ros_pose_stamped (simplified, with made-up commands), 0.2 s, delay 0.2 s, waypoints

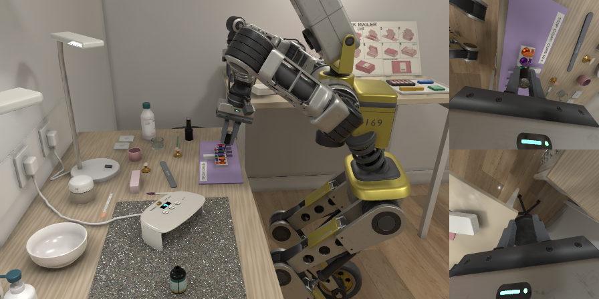R 385 -376 919, 0 0 -100, 50 87 0, 35. L 355 59 833, 24 6 -97, 94 22 25, 18. Base. Camera 199 1172 1314, 13 -90 -42, -99 -15 0
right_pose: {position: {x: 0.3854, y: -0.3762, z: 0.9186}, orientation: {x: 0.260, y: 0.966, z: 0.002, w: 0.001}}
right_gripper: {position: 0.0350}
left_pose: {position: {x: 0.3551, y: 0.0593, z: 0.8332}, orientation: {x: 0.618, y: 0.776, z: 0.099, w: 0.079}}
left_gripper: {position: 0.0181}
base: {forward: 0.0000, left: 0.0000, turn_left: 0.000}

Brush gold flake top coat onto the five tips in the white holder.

right_pose: {position: {x: 0.3856, y: -0.3757, z: 0.9186}, orientation: {x: 0.259, y: 0.966, z: 0.004, w: 0.001}}
left_pose: {position: {x: 0.3587, y: 0.0606, z: 0.8323}, orientation: {x: 0.618, y: 0.776, z: 0.100, w: 0.078}}
left_gripper: {position: 0.0000}
base: {forward: 0.0002, left: 0.0000, turn_left: 0.000}
